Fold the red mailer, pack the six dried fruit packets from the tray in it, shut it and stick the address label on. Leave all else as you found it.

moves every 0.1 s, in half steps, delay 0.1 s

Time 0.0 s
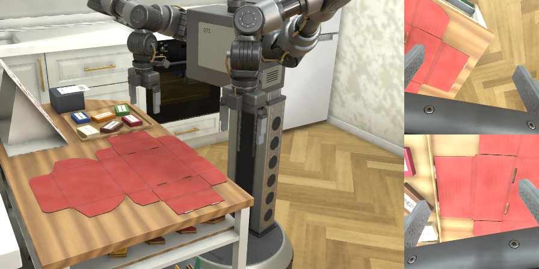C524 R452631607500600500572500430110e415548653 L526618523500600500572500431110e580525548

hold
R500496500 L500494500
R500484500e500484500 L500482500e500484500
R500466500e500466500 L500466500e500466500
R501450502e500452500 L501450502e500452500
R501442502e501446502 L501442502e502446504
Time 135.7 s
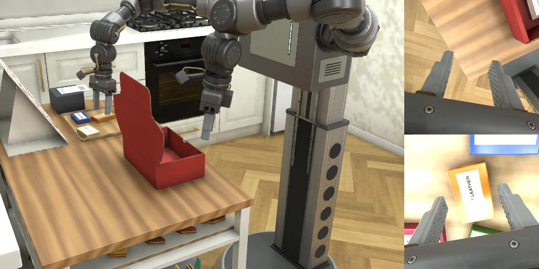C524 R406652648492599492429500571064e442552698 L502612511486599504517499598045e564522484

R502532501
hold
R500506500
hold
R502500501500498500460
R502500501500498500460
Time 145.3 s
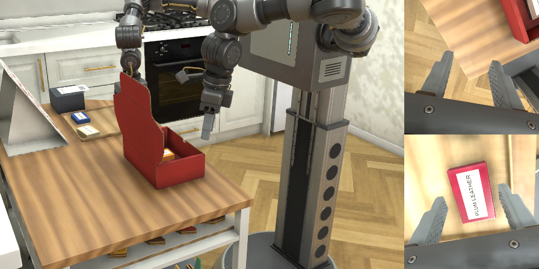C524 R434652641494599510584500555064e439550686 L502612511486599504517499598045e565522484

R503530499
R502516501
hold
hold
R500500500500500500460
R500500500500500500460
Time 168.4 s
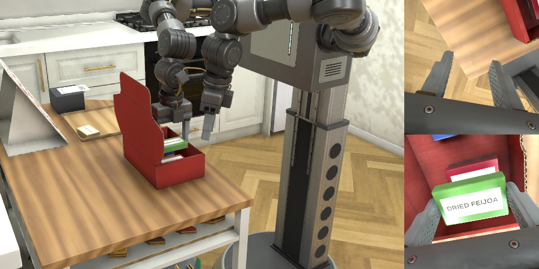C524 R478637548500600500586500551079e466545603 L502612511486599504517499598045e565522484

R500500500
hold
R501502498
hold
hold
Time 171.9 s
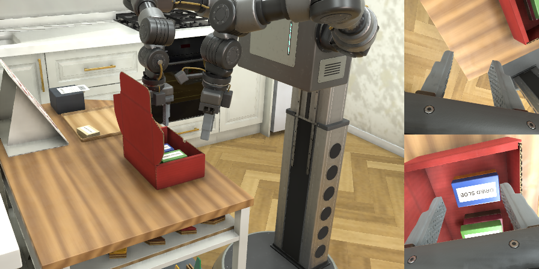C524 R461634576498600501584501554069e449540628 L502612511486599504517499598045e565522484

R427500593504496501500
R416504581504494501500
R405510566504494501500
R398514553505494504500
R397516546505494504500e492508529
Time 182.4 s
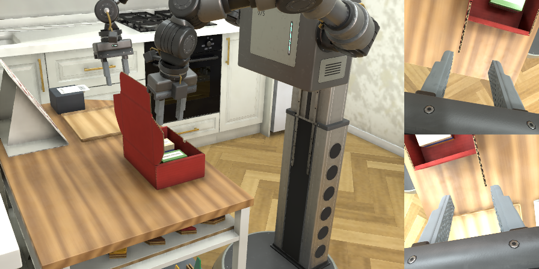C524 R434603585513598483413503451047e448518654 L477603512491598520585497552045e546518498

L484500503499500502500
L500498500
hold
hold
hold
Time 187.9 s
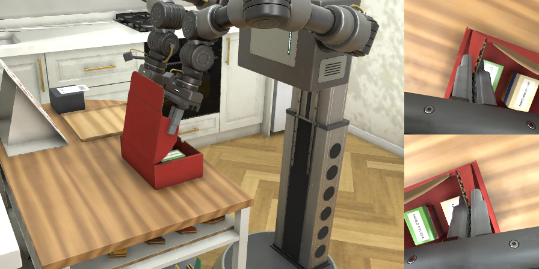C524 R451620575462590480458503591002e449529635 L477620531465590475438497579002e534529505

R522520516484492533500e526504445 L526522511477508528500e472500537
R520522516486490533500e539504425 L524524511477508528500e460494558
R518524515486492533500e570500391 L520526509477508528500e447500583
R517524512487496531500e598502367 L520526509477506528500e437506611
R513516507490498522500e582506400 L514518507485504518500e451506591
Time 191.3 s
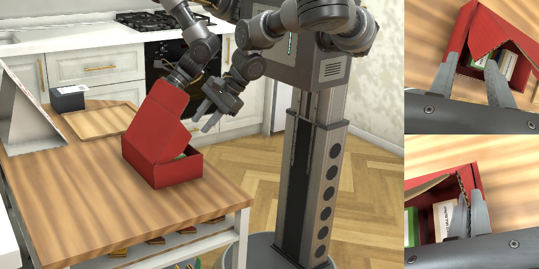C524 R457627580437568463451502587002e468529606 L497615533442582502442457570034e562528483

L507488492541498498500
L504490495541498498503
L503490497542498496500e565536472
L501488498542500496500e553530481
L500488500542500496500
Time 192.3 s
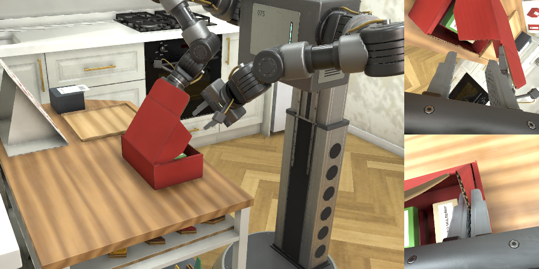C524 R457627580437568463451502587002e468529607 L498610531447565555436427525037e591547469

L491488507542498496500
L491488507542498496500
L489488507542498496500
L489490507542498496500
L487490508541500498500
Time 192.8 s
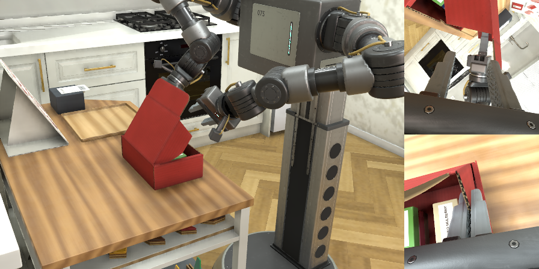C524 R457627580437568463451502587002e468529607 L496607533448544573434425498040e593557468

L488490511539500497500e495540502
L486488510539498497500
L485488512542498496497
L483488513542498496500
L480488521539498497500
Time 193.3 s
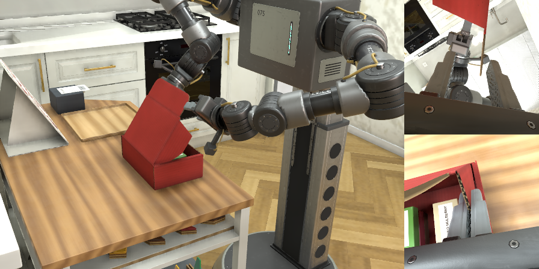C524 R457627580437568463451502587002e468529606 L493605535448519584431433473040e591568469

L472490537530498498497
L467494546522498499494
L468496548
L476498538504500499500
L488500521
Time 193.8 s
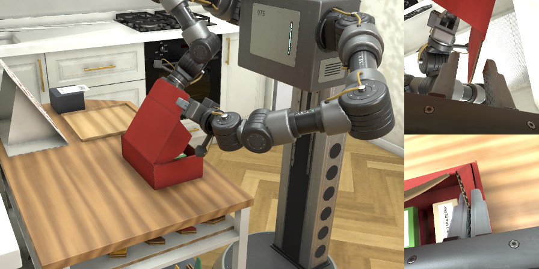C524 R457627580437568463451502587002e468529606 L486603543448500585430442458031e585579472

hold
L500500500
L500500500500500500469
hold
hold
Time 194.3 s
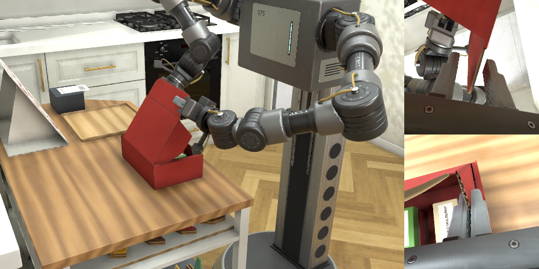C524 R457627580437568463451502587002e468529606 L484603546448500585430443457029e582580472

hold
hold
hold
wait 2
R500500500500500500520
hold
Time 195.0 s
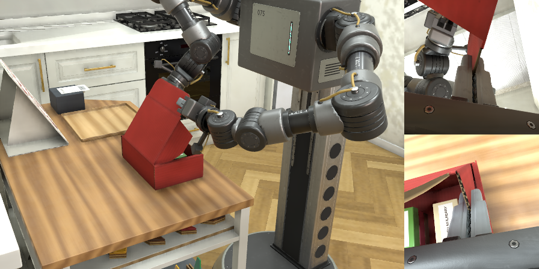C524 R457627580436567462451502587002e469529606 L484603546448500585430442458002e582580472

hold
hold
hold
hold
R508488507e515480493
R528460529501500496500e550438486
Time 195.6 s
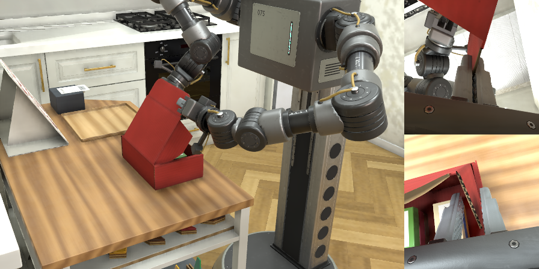C524 R457627580436567462451502587022e468529606 L484603546448500586430442458002e582580472

R536444549504498489503e536410517
R515452554510498478500e461414599
R486472546514498467500e384450679
R465484539514496460500e358494721
R460488535515494459504e387518710
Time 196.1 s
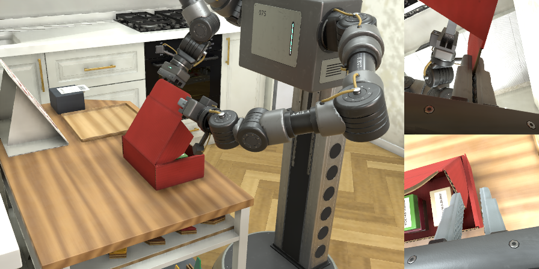C524 R461618589446577466450503587025e465513621 L485603546448500585430442457002e582580472

R459490526517494459500
R456490510516494461507 L502502501
R445498483517496464500
R434506460520496467509
R426514438521496471500 L501500498
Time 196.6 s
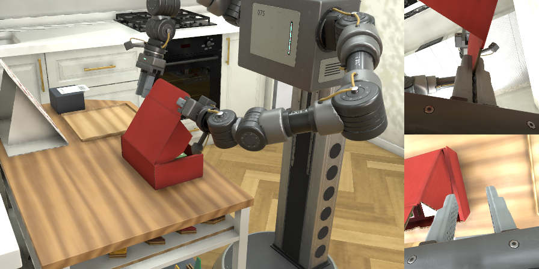C524 R450616593475594476449508585036e447518657 L484603546448500585430442457002e582580472

R435522420519498477515e509528408 L503502499496500505500
R454530407517498483500 L508508503490500518500
R483536398515500486517 L513512507481500529500e501494498
R515542397512500491500 L516516508479500535500e503496499
R534546398510500495517 L514518507477500536500
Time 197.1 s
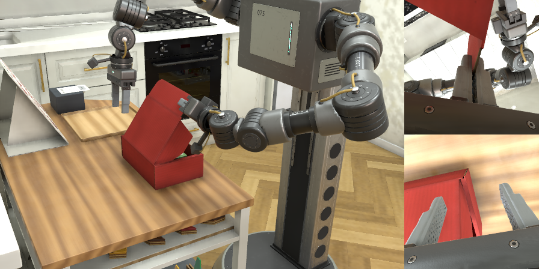C524 R436622574495599491448505585074e450526636 L486604547448500585437433461002e583580472

R542546405510500497500 L514518507477500534500
R545544410508500496511 L514518507477500536500
R541542425505500498500 L513518507477500536500
R537538449503500497500 L511518506477500536500
R532534482503500499500e512536479 L511520506477500536500
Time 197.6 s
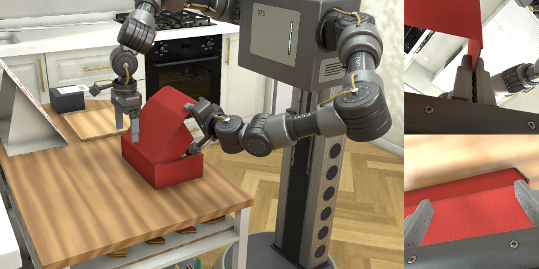C524 R446632551500600499448501585101e463539608 L489608549448500585460412475002e584580472

R525526502 L511520506477500536500
R514516509 L509520505477500536500
L507520505477500536500e495502502
L507522505477500536500e493500502
R502502501 L505520504477500536500e493500502
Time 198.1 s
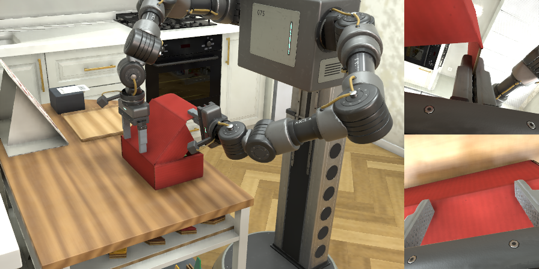C524 R451638549500600500448500585101e464544606 L492613550448500585489401493002e584581472

L505522504477500536500e495504502
R502502501 L504520501477500536500e495504502
L504522501478500537500e490504503
R502502501 L502520501479500535500e490504503
L502520501477500536500e492506504
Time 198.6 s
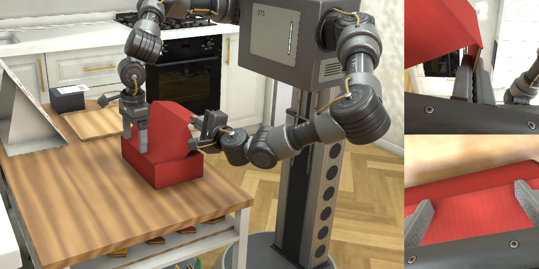C524 R451638549500600500448500585101e464544606 L493618551448500585519403512002e583582473

R502502501 L500520500477500536500
L500520500477500536500
R502502501 L500520500479500535500
L498518499479500535500
R502502501 L498518499477500534500
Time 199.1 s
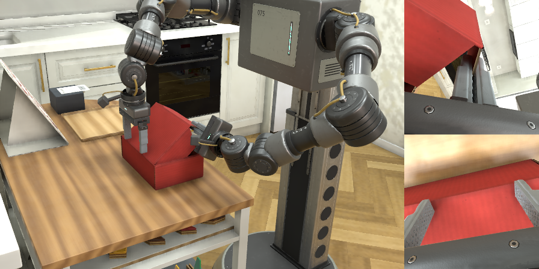C524 R451638550500600500448500585101e464544606 L493622551448500585547417529002e581584474

L496518499477500536500
R502502501 L498516499480500531500
L500512500
L503508503499500502500
R502502501 L511508506510500484500
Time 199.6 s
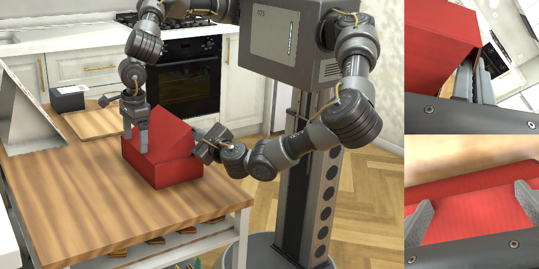C524 R451638550500600500448500585101e464544606 L493626551448500585566437541002e579585475

L512506508516500474500e504502499
R502502501 L511504506516500474500
L507500505512500477500
L505498504512500479500
L505498504510500482500
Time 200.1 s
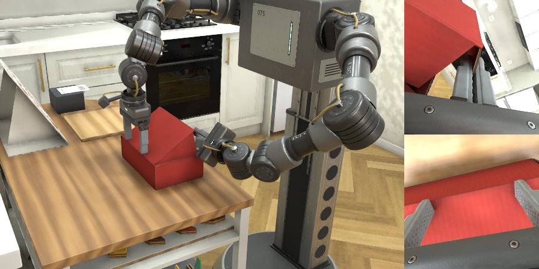C524 R451638550500600500448500585101e464544606 L495627552448500585554423533002e581586475

hold
hold
R500502500
hold
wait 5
R482500491 L500494500505502491500
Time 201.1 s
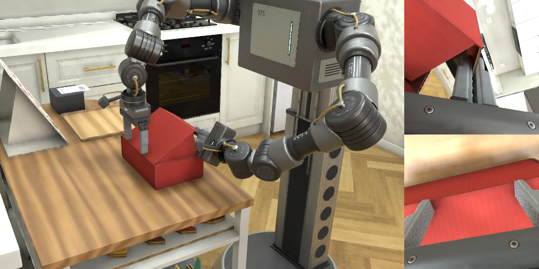C524 R452638550500600500448500585101e464544606 L496627553448500585548417529002e582586474

R466500482 L500488500510502484500
R466512482 L500484500512502479500
R481524489 L500482500512500479515
R492532497 L498478499516500474511
R499530502 L496474499519500471524
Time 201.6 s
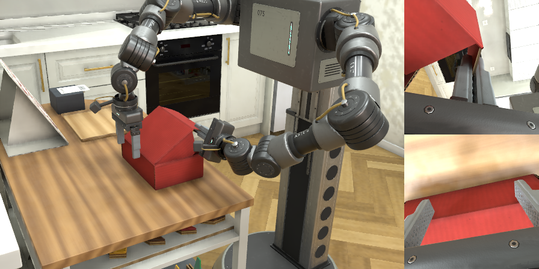C524 R446642547501600500448500585101e467548602 L496624553448500585535409521003e583585474

R505520504 L494472498520502469500
R509510505 L495474490520502469519
R507504505 L512476455516500472500e528474487
L527478423512500477509
L527482425499504497500
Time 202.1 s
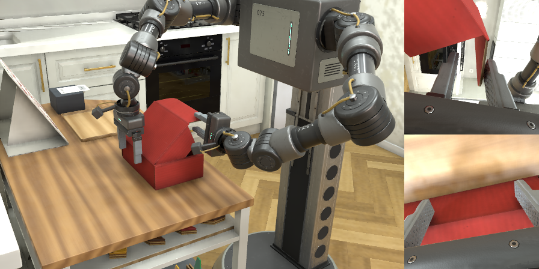C524 R447645548500600500448500585101e466551602 L496618547448500585510401506039e585582472

L510486453486508516507
R500500500 L495492477475508529500
L488494492473508533507
L489496496473508533500
L491496495474508531506
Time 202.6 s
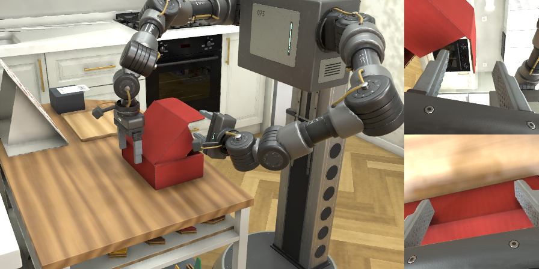C524 R447645548500600500448500585101e466551603 L497615538452505588526406519055e589576470

L492496493474508531500
L489496494473508533507
L489496496473508533500
L487494495474508531507e478470501
L489496494474508531500e478466501
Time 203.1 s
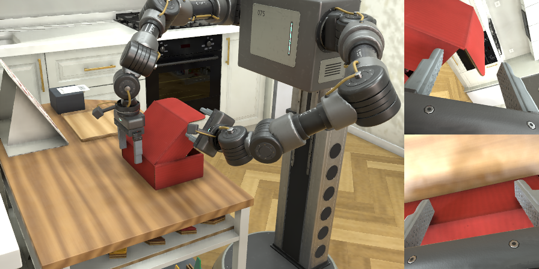C524 R447645548500600500448500585101e466551603 L495614536456512589552423536074e585570470

L489496494474508531507
L489496494474508531500
L489496494474508531507
L488496492474508531500
L489496494477506530500
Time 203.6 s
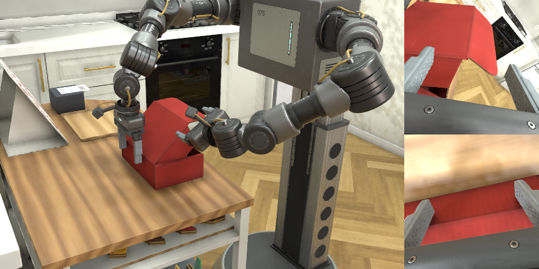C524 R447645548500600500448500585101e466551603 L492613535458520589573449546089e580563470

L492498497484504520500
L498500499493502508500
hold
hold
hold
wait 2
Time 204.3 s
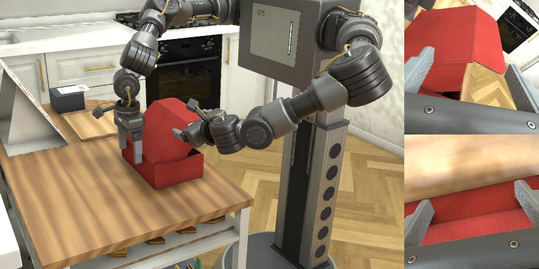C524 R447645548500600500448500585101e466551603 L491613534458523588579462548089e579560471

R502500501
hold
hold
R499498502
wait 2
R501500503 L488506534499500504500
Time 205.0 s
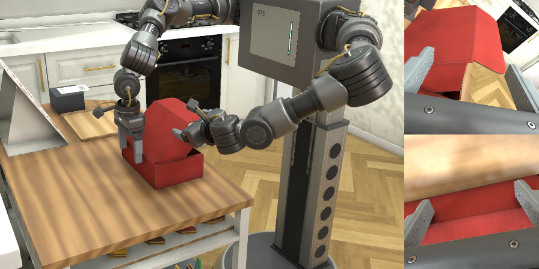C524 R447645548500600500448500585101e466551603 L491613534458523588579462548089e579560471

R501500503500502500500 L475514565495502507497
R501500503 L464514583
L463510574
L470506560
L478504545499498502496e466502513
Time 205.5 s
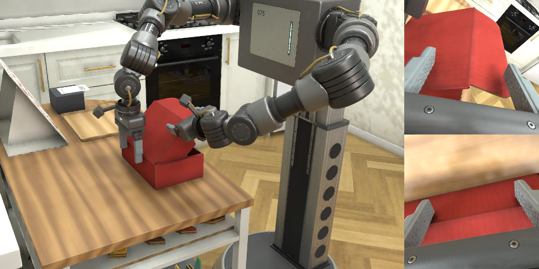C524 R448645548500600500449500586101e465550603 L485615547458524588581465548086e570563474

L489508526495498509500
L499514510491500514496
L505518504490500518500
L506518502489500519500
L504516501489500519500e507514498
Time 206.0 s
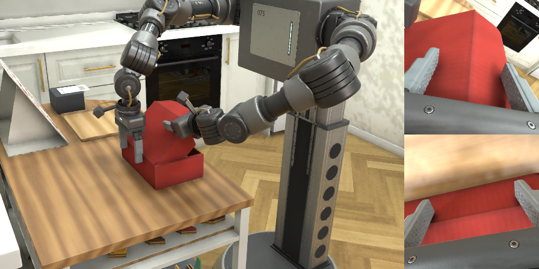C524 R448645548500600500449500586101e465550603 L483618554456524586583474550078e565564476

L502512501489500519495
L502512501487500519500
L502510501486500521495
L500514500485500524500
L498516499481500529494e507514498
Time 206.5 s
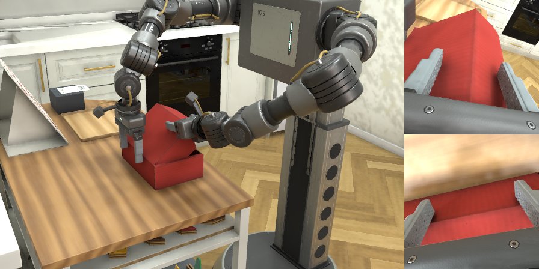C524 R448645548500600500449500586101e465550603 L483621554452525584586494551069e566566475

L497516497480500533500e511522498
L495512496480500533493e517522495
L492510493480498531500e511518498
L489510494480498531492
L490508492480498531500
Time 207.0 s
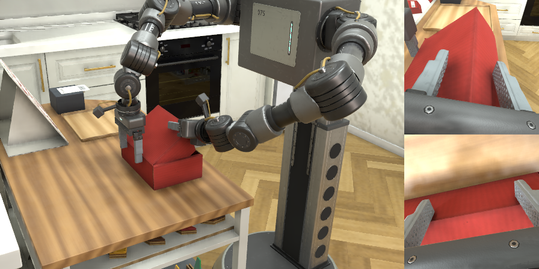C524 R448645548500600500449500586101e465550603 L483623554446524580584524550056e569570475

L491508495480500531500
L499520497480500531500
L506532502480498531503
L511538506483498524500
L513536507488498515511
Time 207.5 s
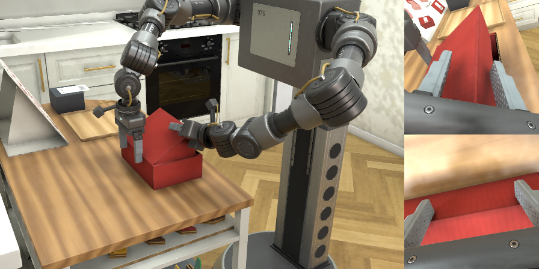C524 R448645548500600500449500586101e465550603 L483627554440521577573552544049e569574475

L513526507500500500500
L512518508509500486506
L512514508514500477500
L514518509515500476500
L516532510514500473500
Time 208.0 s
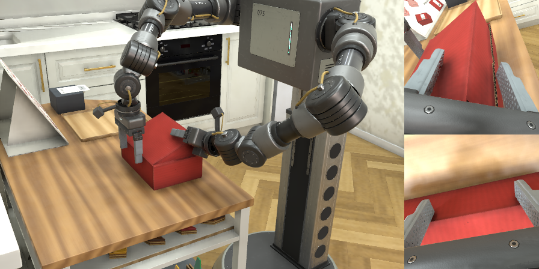C524 R448645548500600500449500586101e465550603 L485632555439521577574550545067e570578476

L512534508513500475500
L509534505
L505532504
L503524503501502498500
L502514501
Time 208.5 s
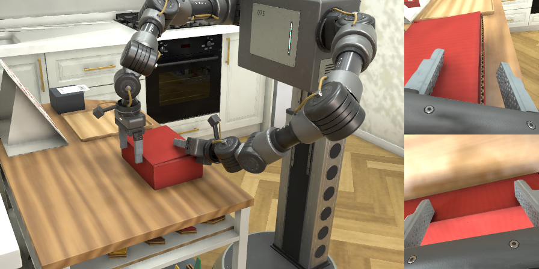C524 R448645548500600500449500586101e465550603 L488640557442523578580535548066e570582477

L500506500
hold
hold
R494456498 L496472492494498492495
R489414500500500500495 L493446483489498483486e507434481
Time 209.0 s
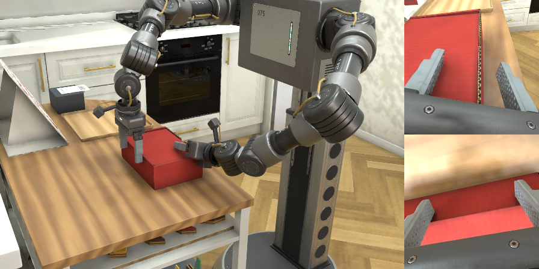C524 R448645548500600500449500586101e466550603 L488642557443523579580535548066e570584477

R485394524493506502500 L487440472483498477500e500414481
R485414554489512502489 L488462468480498472484
R474444584482518504500 L484476467477498469500
R467468601478522503492 L482482466476498466492
R464482608473524503500 L483484464476498466500
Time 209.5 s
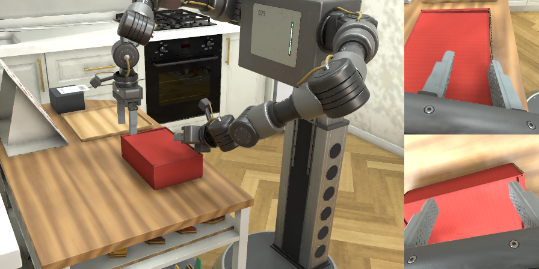C524 R444626556498600493455505589088e456535619 L485632550448544573585525546043e569566474

R466484609473524503492 L486484461477498469491
R468484609475524504500 L489482460477498469500
R468484609475522504492 L489482460475498468491
R465484611475522504500 L489482460475496468500
R463484610475524504493 L488482462475496468492
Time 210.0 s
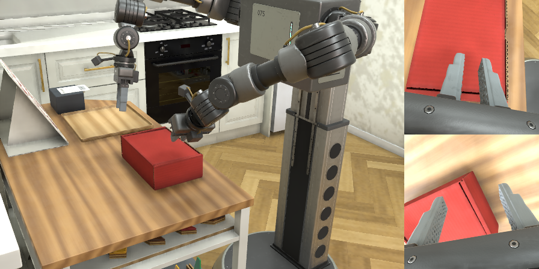C524 R436622583490596473473524593064e441535660 L482628540462570561589510544017e560547479

R461486609475526504500 L488482462477498469500
R463488610475524504494e522526660 L489480460477498469492e450454544
R461488609475524506500e536530657 L489482460477498469500e449460548
R461490609473526505495 L490480462479498469500
R459494609473526505500 L493486476484498479500
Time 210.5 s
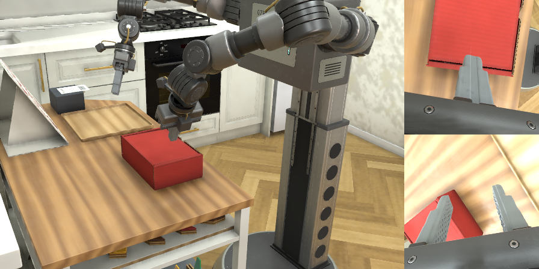C524 R426618610479587456490543590051e444541700 L479623530482587545589494546000e549534488

R458496608473528505496
R456496607470528506500
R457498604470528506497
R457504604470528506500
R456506601470528506500
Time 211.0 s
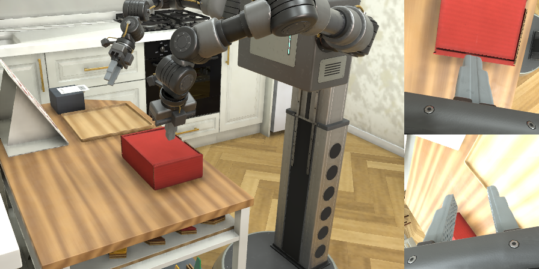C524 R416617637463573443508564577039e462554734 L478622528490592539587489547000e545530494

R455506598470528506500
R455506598470530506497
R455508598470530506500e573528545
R456508599470528506500e561524537
R455506597470528506500e553518529
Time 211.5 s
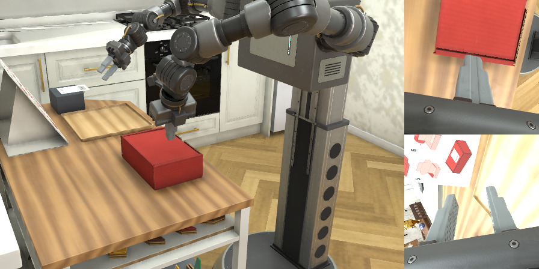C524 R405619661445556438521581555036e482562751 L478622528490592539588490547000e545530494

R456510599470528506496
R454508600470530506500e529504514
R456508599470528506500e509492505
R462506589473526505500e494486498
R470506574479522505500e487484495
